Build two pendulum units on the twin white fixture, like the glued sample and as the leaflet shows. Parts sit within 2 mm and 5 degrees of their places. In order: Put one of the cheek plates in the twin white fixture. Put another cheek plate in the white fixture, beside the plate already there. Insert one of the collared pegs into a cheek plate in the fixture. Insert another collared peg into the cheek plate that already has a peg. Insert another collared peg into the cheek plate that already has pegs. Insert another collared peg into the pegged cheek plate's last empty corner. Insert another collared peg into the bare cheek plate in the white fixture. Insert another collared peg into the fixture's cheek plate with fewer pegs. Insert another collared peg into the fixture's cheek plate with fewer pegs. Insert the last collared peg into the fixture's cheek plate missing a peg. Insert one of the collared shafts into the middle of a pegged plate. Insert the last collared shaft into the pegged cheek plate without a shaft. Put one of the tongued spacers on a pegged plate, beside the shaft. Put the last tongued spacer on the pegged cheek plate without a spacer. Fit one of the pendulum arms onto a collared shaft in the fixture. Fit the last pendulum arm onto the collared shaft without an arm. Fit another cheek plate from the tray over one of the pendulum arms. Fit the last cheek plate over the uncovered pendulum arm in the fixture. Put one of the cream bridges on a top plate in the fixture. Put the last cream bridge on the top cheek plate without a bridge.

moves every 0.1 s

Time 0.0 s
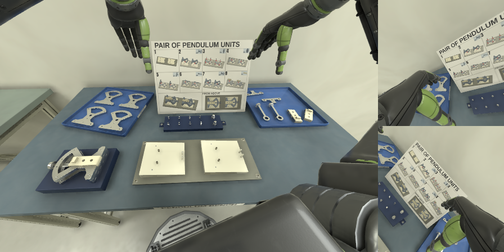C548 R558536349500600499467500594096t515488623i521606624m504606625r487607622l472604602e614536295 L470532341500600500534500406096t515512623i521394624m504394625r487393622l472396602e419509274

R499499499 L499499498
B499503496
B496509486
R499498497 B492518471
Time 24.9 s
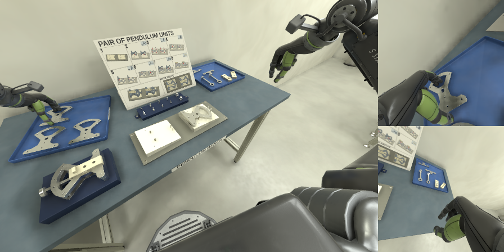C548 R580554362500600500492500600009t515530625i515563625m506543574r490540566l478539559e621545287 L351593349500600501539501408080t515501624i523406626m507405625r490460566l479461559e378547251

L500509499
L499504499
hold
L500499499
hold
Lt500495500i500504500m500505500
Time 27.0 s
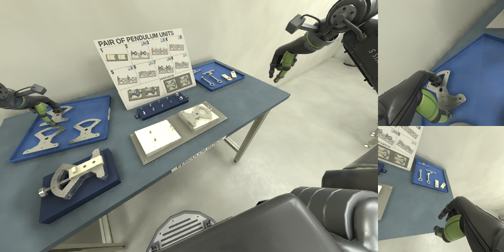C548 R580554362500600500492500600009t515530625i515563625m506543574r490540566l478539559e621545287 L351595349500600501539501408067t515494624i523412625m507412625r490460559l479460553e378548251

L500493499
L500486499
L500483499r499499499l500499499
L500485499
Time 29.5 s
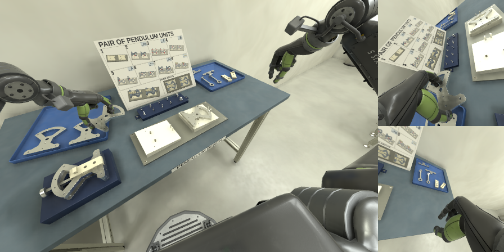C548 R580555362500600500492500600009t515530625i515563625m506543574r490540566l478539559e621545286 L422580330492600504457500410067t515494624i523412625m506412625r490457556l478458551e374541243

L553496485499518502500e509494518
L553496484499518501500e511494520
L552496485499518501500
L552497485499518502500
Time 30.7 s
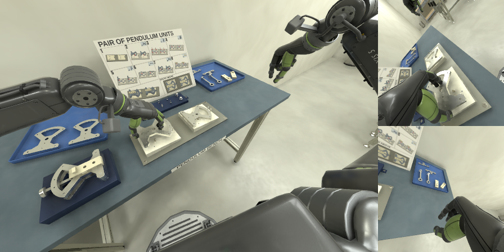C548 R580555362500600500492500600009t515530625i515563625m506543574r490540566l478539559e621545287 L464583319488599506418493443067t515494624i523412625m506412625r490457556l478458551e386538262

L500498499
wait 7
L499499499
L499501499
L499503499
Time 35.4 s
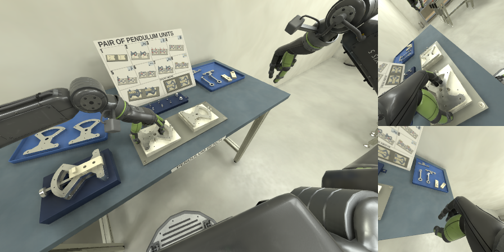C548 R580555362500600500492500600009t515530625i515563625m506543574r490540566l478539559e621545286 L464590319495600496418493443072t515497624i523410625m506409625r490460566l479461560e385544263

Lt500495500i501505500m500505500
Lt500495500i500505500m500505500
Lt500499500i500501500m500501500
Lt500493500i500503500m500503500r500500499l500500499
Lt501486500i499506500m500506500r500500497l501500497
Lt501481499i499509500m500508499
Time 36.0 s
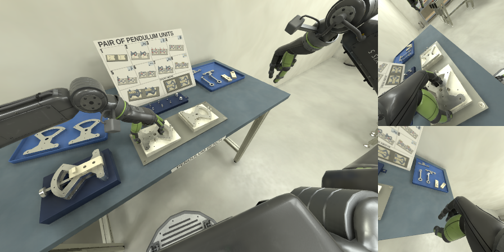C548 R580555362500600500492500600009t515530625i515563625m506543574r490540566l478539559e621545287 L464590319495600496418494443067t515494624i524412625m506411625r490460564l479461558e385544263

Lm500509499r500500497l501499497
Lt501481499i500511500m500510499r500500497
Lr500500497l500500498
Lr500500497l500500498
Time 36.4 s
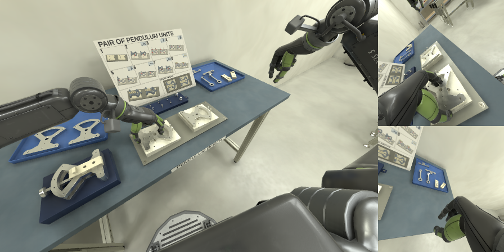C548 R580555362500600500492500600009t515530625i515563625m506543574r490540566l478539559e621545286 L464590319495600496418494443067t515494624i524412625m507412625r490460560l479460555e385544263

hold
Lr500499497l500499498
hold
hold
Lr499499499l500499498
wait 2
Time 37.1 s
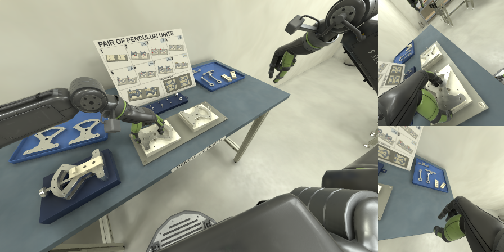C548 R580555362500600500492500600009t515530625i515563625m506543574r490540566l478539559e621545286 L464590319495600496418494443067t515494624i524412625m507412625r490459557l478458551e385544263

Lr500498499
L498499498500499500500
L498499497
hold
hold
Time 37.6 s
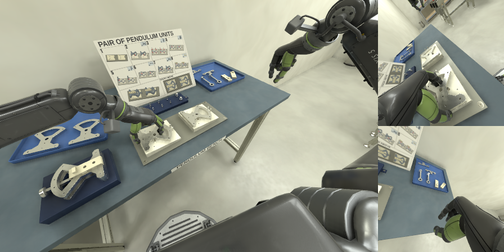C548 R580555362500600500492500600009t515530625i515563625m506543574r490540566l478539559e621545286 L463590319495600496419493442067t515494624i524412625m507412625r490457556l478458551e385544262

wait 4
Lt500491500i500505500m500505500
Lt501500500i500501500m500501500
Lt500502500i500498500m500498500
Lt500504500i500496500m500495500
Lt500506500i500493500m500493500r500501502l500501501
Li500495500m500493500r500503503l501502505
Lt500502500i500498500r500502506l500501504
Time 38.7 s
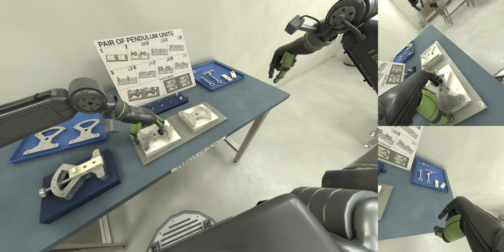C548 R580555362500600500492500600009t515530625i515563625m506543574r490540566l478539559e621545287 L463590319495600496419493442081t515501624i524405625m507405625r490459558l478460552e385544262

Lr500501504l500501503
Lm500501500l500501504
L499499499r500500502l501501504
Lr500500502
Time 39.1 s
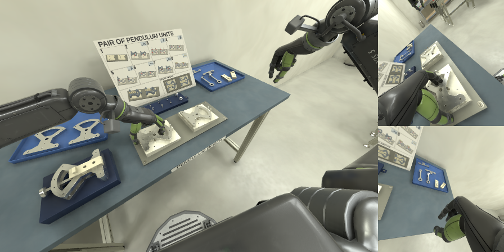C548 R580555362500600500492500600009t515530625i515563625m506543574r490540566l478539559e621545287 L463590319495600496419493442081t515501624i524405625m507404625r490460562l478461558e385544262

Lr500500502
Lr500500502l500500501
L499495499r500500502
L500489499r500500502
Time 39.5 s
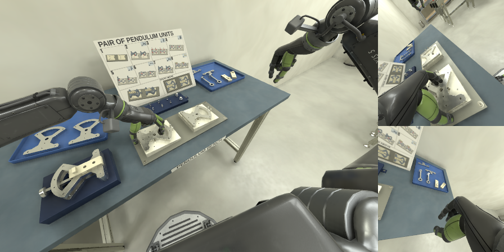C548 R580555362500600500492500600009t515530625i515563625m506543574r490540566l478539559e621545286 L463589319495600496419493442081t515501624i524405625m507404625r490460565l478461560e385544262

L497480499501498500500m500502500
L491473497501496500500
L479473492501491500500e489484482
L465479486501486500500e481487469
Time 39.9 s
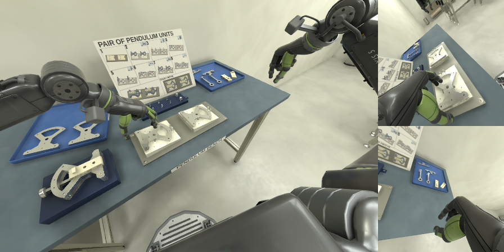C548 R580555362500600500492500600009t515530625i515563625m506543574r490540566l478539559e621546286 L457579317495600497425494434080t515501624i524405625m507406625r490460566l478461560e383540258

L454485483501482500500e477494460
L450488482501480500500e478498456
L450488482501479500500e481498455
L450487482501480500500
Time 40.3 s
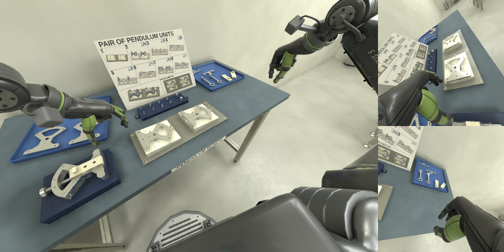C548 R580555362500600500492500600009t515530625i515563625m506543574r490540566l478539559e621546287 L436574309496600497448496415080t515501624i524405625m507406625r490460566l478461560e373538239

L449487482501480500500
L449488481501479500500
L449488482501479500500
L449487482501480500500
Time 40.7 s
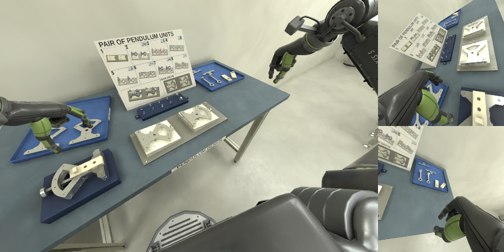C548 R580555362500600500492500600009t515530625i515563625m506543574r490540566l478539559e621545287 L414569302498600498476498403080t515501624i524405625m507406625r490460566l478461560e369540220

L449487482500480500500
L449488482500480500500
L449488482501479500500
L449488482501479500500
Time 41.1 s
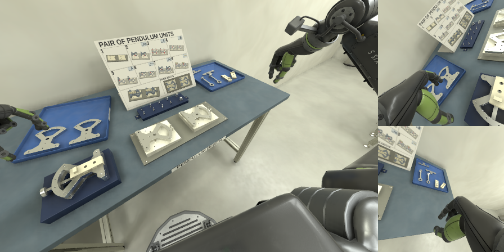C548 R580555362500600500492500600009t515530625i515563625m506543574r490540566l478539559e621545287 L393563294499600499507499400080t515501624i524405625m507406625r490460566l478461560e369543206

L449487483500479500500
L449488483500480500500
L450488483501480500500
L451488483501480500500
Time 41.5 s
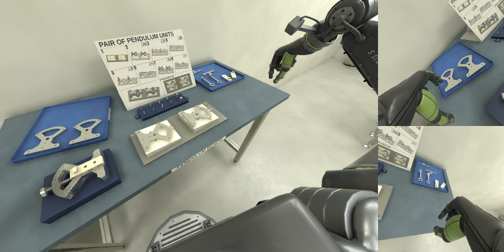C548 R580555363500600500492500600009t515530625i515563625m506543574r490540566l478539559e621546287 L371558286500600500537500407080t515501624i524405625m507406625r490460566l478461560e370546198

L455489484500482500500
L462491487500485500500
L472493491500488501500
L482495494500492501500
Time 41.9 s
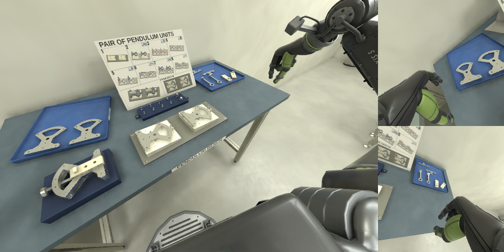C548 R580555363500600500492500600009t515530625i515563625m506543574r490540566l478539559e621545287 L356555281500600500556500417080t515501624i524405625m507406625r490460566l478461560e370546195

L491497497
L497498499500499500500
L500499500
hold
L500500500
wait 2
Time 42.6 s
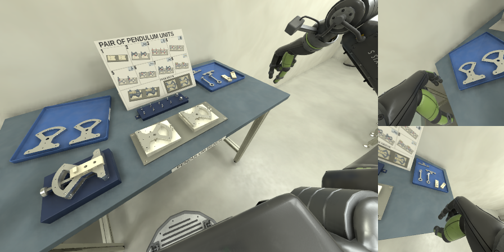C548 R580555363500600500492500600009t515530625i515563625m506543574r490540566l478539559e621545287 L354555281500600500557500418080t515501624i524405625m507406625r490460566l478461560e370546195

L500500501
hold
hold
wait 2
R496500500499500502500
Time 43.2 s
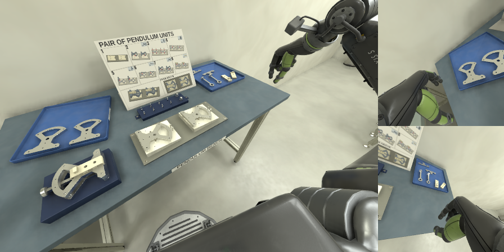C548 R580555362500600500492500600009t515530625i515563625m506543574r490540566l478539559e621545287 L354555281500600500557500418080t515501624i524405625m507406625r490460566l478461560e370546196

R491501501499500504500
R484502502498500507500
R477503501496499510500
R471504501494499512500
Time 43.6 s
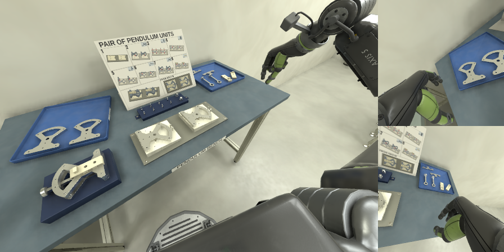C548 R572556363488599495491504600009t515530625i515563625m506543574r490540566l478539559e620545289 L355555281500600500557500418080t515501624i524405625m507406625r490460566l478461560e370546196

R465504500493500515500
R460503499491501518500
R455502498488502521500
R450501496485503523500e491495513
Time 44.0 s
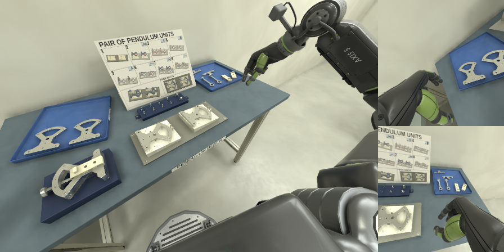C548 R552557362461590480490517598009t515530625i515563625m506543574r490540566l478539559e617544294 L355555281500600500557500418080t515501624i524405625m507406625r490460566l478461560e370546196

R447499494482504525500
R445495493478505526500
R444493493474507527500
R443489493470508528500e486498517
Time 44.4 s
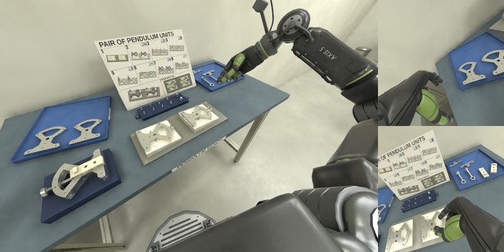C548 R527554358429557459486546588009t515530625i515563625m506543574r490540566l478539559e612543301 L355555281500600500557500418080t515501624i524405625m507406625r490460566l478461560e370546195

R445486494466510527500e484496518
R447483497462511526500e483498518
R449482501458512525500e482501518
R452481505454513524500e480502519
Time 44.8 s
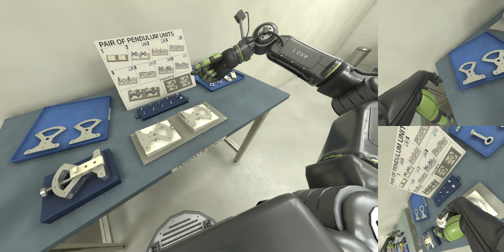C548 R503544357410499456474582552009t515530625i515563625m506543574r490540566l478539559e605542309 L355555281500600500557500418080t515501624i524405625m507406625r490460566l478461560e371546195

R455482511450514522500e480502517
R459483517448514521500e479503517
R462486523446515520500e478505517 L501499499
R465489528444515518500e478502515
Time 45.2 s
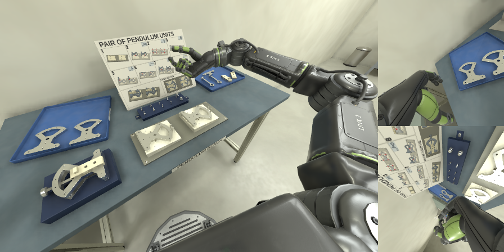C548 R485536367412452498452587489009t515530625i515563625m506543574r490540566l478539559e595543316 L355555281500600500557500418080t515501624i524405625m507406625r490460566l478461560e371546195

R469494532443515517500e479501513
R473497534444517516500e479499512
R477502535444518515500e480496510
R481509533444519514500e479495510
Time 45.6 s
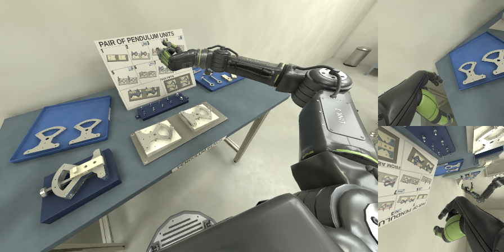C548 R474536384431459560427543446009t515530625i515563625m506543574r490540566l478539559e585543322 L355555281500600500557500418080t515501624i524405625m507406625r490460566l478461560e371546195

R484514529446520512500
R488521523448520509500
R493525516452520508500
R496528508455520506500
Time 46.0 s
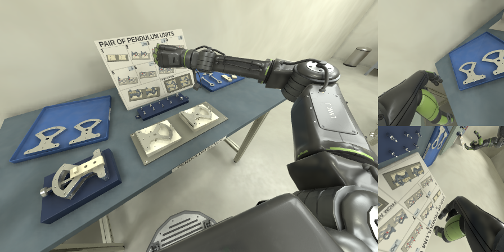C548 R470549395457511590410492458009t515530625i515563625m506543574r490540566l478539559e578539325 L355555281500600500557500418080t515501624i524405625m507406625r490460566l478461560e371546195

R498531501458519504500
R501531495461518502500
R503532489463518500500
R504531484466518499500
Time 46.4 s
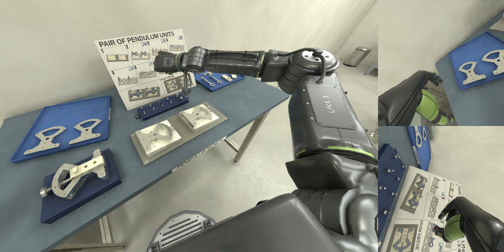C548 R471565392480561577403476494009t515530625i515563625m506543574r490540566l478539559e572533325 L355555281500600500557500418080t515501624i524405625m507406625r490460566l478461560e371546195

R505529481470517498500
R506525480473516498500
R507521479476514497500
R507518479480513496500e492492500
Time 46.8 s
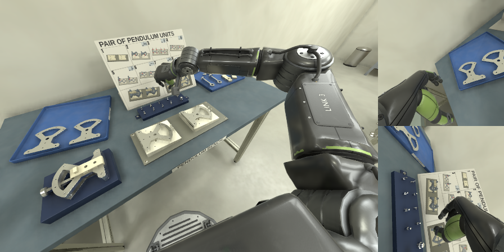C548 R474577382498586550405484525009t515530625i515563625m506543574r490540566l478539559e568532326 L355555281500600500557500418080t515501624i524405625m507406625r490460566l478461560e371546195

R507514481483511496500e493491499
R506511484486509497500e492493500
R506508487489507497500
R505505490492506498500
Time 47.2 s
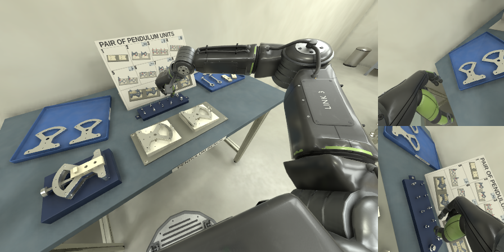C548 R476582375508594532408494539009t515530625i515563625m506543574r490540566l478539559e566529326 L355555281500600500557500418080t515501624i524405625m507406625r490460566l478461560e371546195

R503503494495504499500
R502501497
hold
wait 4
R503499500
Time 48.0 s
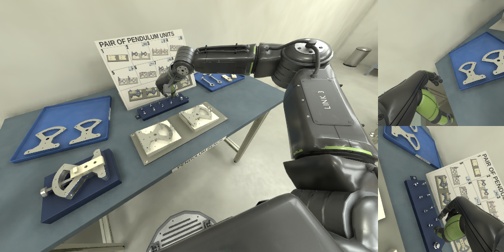C548 R477583374509595529409496542009t515530625i515563625m506543574r490540566l478539559e566529326 L355555281500600500557500418080t515501624i524405625m507406625r490460566l478461560e371546195

hold
hold
Rt500502500i500499500
Rt501505499i501496499m500500499
Rt500502500i500499500m500501500
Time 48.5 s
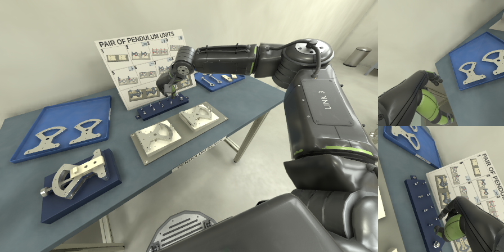C548 R477583374509595529409496542006t515532624i516562625m506543574r490540566l478539559e566529325 L355555281500600500557500418080t515501624i524405625m507406625r490460566l478461560e371546195

R501499499500499500500m500501500
Rm500500501
hold
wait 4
R502503501
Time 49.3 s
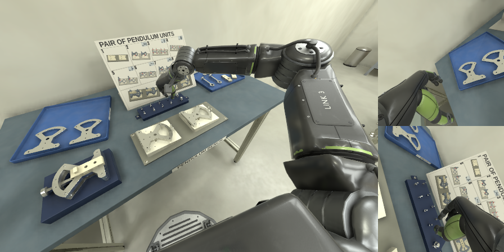C548 R477583374509595529409496541006t515532625i515562625m506544575r490540566l478539559e566529326 L355555281500600500557500418080t515501624i524405625m507406625r490460566l478461560e371546195

R503508502500500499500
R503515503
R502518502500501500500
R502516501
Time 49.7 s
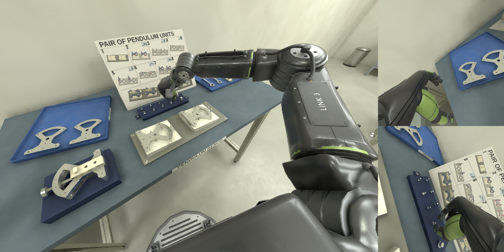C548 R478589375510595529409497541006t515532625i515562625m506544575r490540566l478539559e565532326 L355555281500600500557500418080t515501624i524405625m507406625r490460566l478461560e371546195

R501509500
R501504499
hold
hold
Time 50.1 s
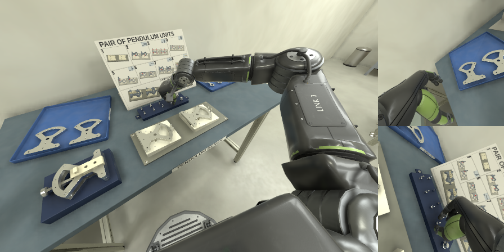C548 R478592375510595529409497542006t515532625i515562625m506544575r490540566l478539559e565533327 L355555281500600500557500418080t515501624i524405625m507406625r490460566l478461560e371546195

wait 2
R502500500
R502502500
R501503500
R501502499
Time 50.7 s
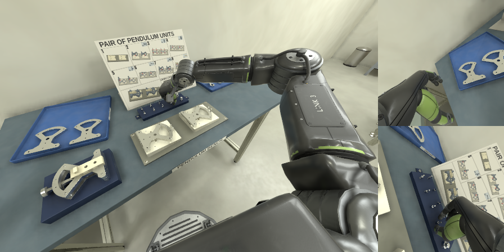C548 R478593375510595529409497542006t515532625i515562625m506544575r490540566l478539559e565534327 L355555281500600500557500418080t515501624i524405625m507406625r490460566l478461560e371546195

R501499499
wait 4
Rt501499500
hold
hold
Rt501500499
hold
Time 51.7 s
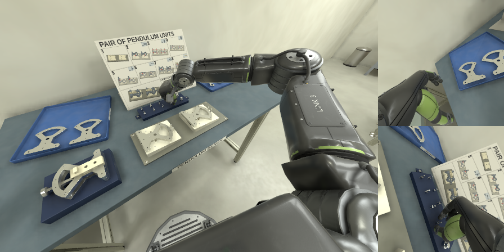C548 R478593375510595529409497542006t515532624i515562625m506544575r490540566l478539559e565534327 L355555281500600500557500418080t515501624i524405625m507406625r490460566l478461560e371546195

hold
Rt500500501
hold
Rt500503500i501495500
R501499499t500505500
Rt500505500i501495500
Rt499504500i500495500
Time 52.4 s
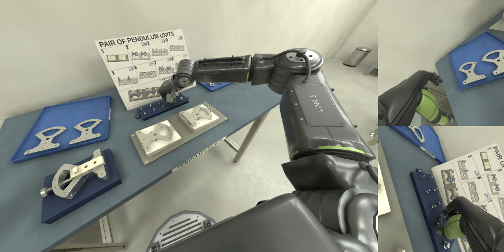C548 R478593375510595529409497542000t515536624i516557626m506544575r490540566l478539559e565534327 L355555281500600500557500418080t515501624i524405625m507406625r490460566l478461560e371546195

Rt500505500i500495500
Rt500501499i500498499m500500499
Rt501504498i501495498m500500498r500500499l500500499
R501498499m500500497r500500497l501500497
